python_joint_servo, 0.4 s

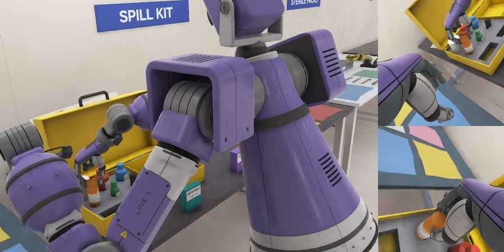R joints 87 5 -84 75 51 -53 27, 524 158 122, 1 0 -100, 67 74 1, 26, tips 15 23 125, 24 65 126, 6 63 125, -10 43 56. L joints 18 40 29 122 63 -96 -17, 385 360 203, 0 0 -100, -91 42 0, 50, tips 15 -14 124, 24 -79 125, 6 -80 125, -10 -40 66. Torso joints 483. Base. Camera -368 647 649, 65 -68 -35, -73 -68 -4
right.servo_j([1.519, 0.083, -1.468, 1.305, 0.896, -0.932, 0.470])
right.gripper.move(0.026)
right.move_thumb(0.015, 0.023, 0.125)
right.move_index(0.024, 0.065, 0.126)
right.move_middle(0.006, 0.063, 0.125)
right.move_ring(-0.010, 0.043, 0.056)
left.servo_j([0.320, 0.691, 0.509, 2.134, 1.091, -1.682, -0.302])
left.gripper.move(0.050)
left.move_thumb(0.015, -0.014, 0.124)
left.move_index(0.024, -0.079, 0.125)
left.move_middle(0.006, -0.080, 0.125)
left.move_ring(-0.010, -0.040, 0.066)
torso.move(0.483)
base.move(0.000, 0.000, 0.000)

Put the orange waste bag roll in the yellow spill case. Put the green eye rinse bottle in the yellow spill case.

right.servo_j([1.499, 0.077, -1.473, 1.284, 0.882, -0.912, 0.464])
right.gripper.move(0.011)
right.move_thumb(0.017, 0.038, 0.121)
right.move_index(0.022, 0.054, 0.123)
right.move_middle(0.006, 0.060, 0.124)
left.move_ring(-0.010, -0.041, 0.065)
